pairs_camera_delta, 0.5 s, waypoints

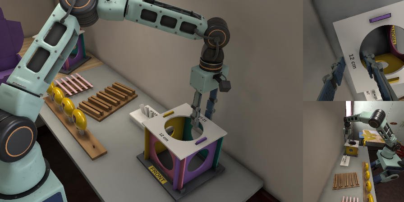R 161 52 874, -2 82 58, -82 32 -48, 46. Base. Camera 718, 2 -82 -58

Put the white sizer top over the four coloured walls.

position x=+2 y=-65 z=-47 rotation rx=-0.1 ry=-0.2 rz=+0.3 grip=+34 | base forward=+0 left=+0 turn_left=+0.0
